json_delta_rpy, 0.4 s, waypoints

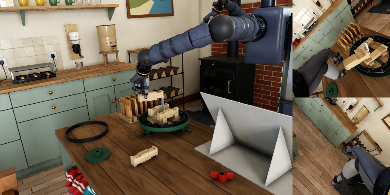R 530 -302 489, 0 0 -100, 100 0 0, 96, tips 15 -12 123, 21 106 124, 4 106 125, -13 107 122, -28 104 102. L 419 582 235, -2 -3 -100, -92 40 1, 20, tips 15 -29 124, 23 -64 126, 6 -64 125, -10 -43 55, -22 -41 51. Base. Camera -306 1357 560, 64 -70 -30, -75 -66 -7

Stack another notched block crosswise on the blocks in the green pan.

{"right": {"position": {"x": 0.0, "y": -0.2, "z": 0.0}}, "left": {"position": {"x": 23.9, "y": 3.3, "z": -26.7}, "rotation": {"roll": -0.1, "pitch": -0.2, "yaw": 17.6}, "grip": 0.06, "thumb": {"thumb_x": 3.3, "thumb_y": -26.1, "thumb_z": -9.1}, "index": {"index_x": -2.0, "index_y": 15.2, "index_z": -5.1}, "middle": {"middle_x": -0.4, "middle_y": 11.5, "middle_z": -4.6}, "ring": {"ring_x": -0.1, "ring_y": 0.7, "ring_z": 0.2}, "little": {"little_x": 0.3, "little_y": 0.0, "little_z": -0.1}}}
